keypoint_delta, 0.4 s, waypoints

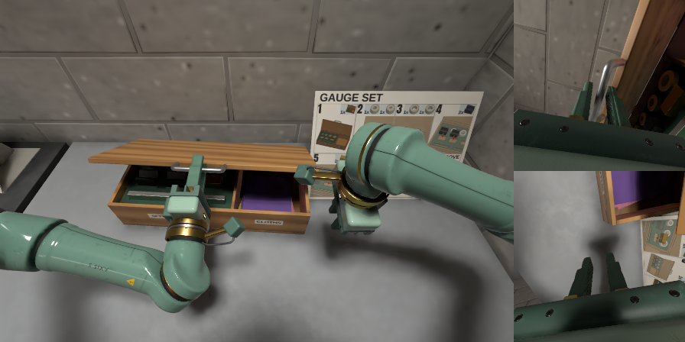R 155 421 237, 1 99 17, 1 -17 99, 22. L -114 365 322, 2 -15 99, 1 99 15, 22. Base. Head 0 50. Camera 604, 0 77 64, 100 0 0

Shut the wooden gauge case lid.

R501501502497499498498500498 L499502498500502501500493499 B500500501
